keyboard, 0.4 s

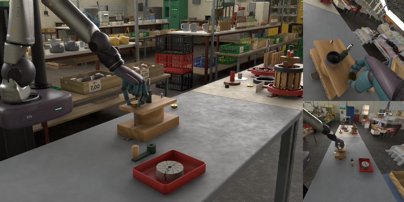R -63 315 1065, 0 100 0, 99 0 -16, 20, tips 13 28 124, 24 62 125, 6 64 125, -10 44 56, -22 42 51. Base. Camera 446, 0 28 96, 100 1 0

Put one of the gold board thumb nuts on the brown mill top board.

> e13 x15 thumb 1 0 0
